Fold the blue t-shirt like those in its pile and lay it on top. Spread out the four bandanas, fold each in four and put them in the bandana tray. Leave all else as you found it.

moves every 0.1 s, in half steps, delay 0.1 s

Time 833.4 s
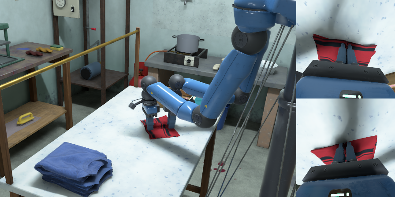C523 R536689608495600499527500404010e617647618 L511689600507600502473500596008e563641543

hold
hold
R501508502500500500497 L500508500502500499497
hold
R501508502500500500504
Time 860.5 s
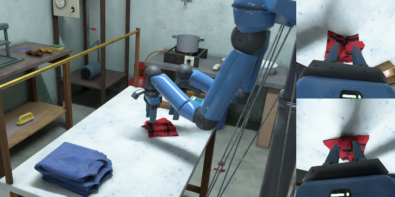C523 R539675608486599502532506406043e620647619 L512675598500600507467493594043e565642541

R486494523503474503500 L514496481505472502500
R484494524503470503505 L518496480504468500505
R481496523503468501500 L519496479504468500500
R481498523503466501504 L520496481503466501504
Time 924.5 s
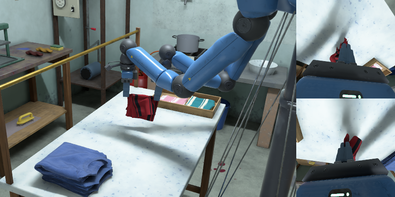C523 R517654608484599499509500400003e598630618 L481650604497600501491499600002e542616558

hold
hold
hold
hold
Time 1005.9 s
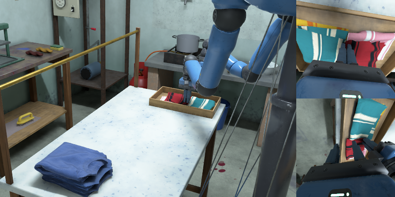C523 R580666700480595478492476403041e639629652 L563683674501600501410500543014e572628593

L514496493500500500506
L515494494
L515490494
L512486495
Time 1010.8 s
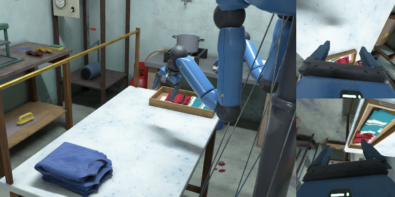C523 R604644706450585516493514401093e657636633 L524647611478593530423464553094e587635546

done
